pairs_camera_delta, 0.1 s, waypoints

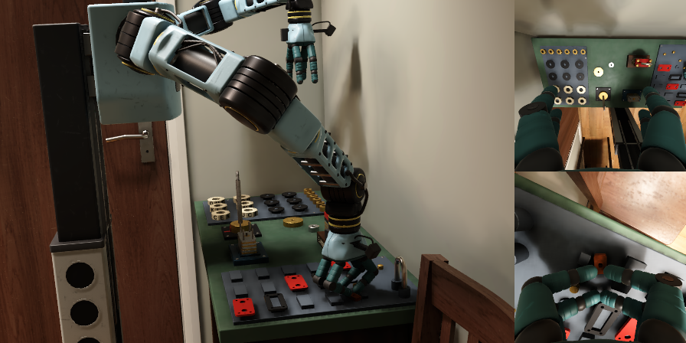R 171 239 1220, 6 98 21, -85 16 -51, 6, tips 19 -11 109, 19 12 109, -19 6 110, -19 -7 110. L 113 -241 1621, 5 98 21, 14 20 -97, 112, tips 19 66 131, 19 -66 131, -19 -66 131, -19 66 131. Base. Camera 1305, -5 -98 -21

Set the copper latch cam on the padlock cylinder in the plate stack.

R: position x=+0 y=+0 z=+0 rotation rx=+0.0 ry=+0.2 rz=+0.1 grip=-6 thumb thumb_x=+0 thumb_y=+5 thumb_z=-2 index index_x=+0 index_y=-6 index_z=-3 middle middle_x=+0 middle_y=-3 middle_z=-4 ring ring_x=+0 ring_y=+3 ring_z=-4 | L: position x=+0 y=+0 z=+0 rotation rx=+0.0 ry=+0.0 rz=-0.1 | base forward=+0 left=+0 turn_left=+0.0
